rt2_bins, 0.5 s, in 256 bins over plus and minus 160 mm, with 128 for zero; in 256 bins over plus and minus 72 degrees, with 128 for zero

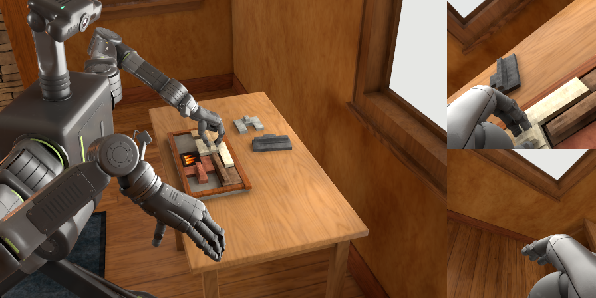R 409 -297 296, 0 -1 -100, 100 0 0, 96, tips 15 -12 123, 21 106 124, 4 106 125, -13 107 122, -28 104 102. L 314 427 59, 5 -4 -100, -93 -37 -3, 10, tips 14 -34 124, 23 -59 125, 5 -59 125, -10 -43 56, -22 -42 51. Base. Camera 602 -919 910, -15 83 -54, 99 15 -4

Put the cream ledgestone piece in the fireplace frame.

0 128 128 128 128 128 128 0 128 128 128 128 128 128 128 128 128 128 128 128 128 128 128 128 128 124 128 128 128 255 128 128 128 128 128 128 128 128 128 128 128 128 128 128 128 128 128 128
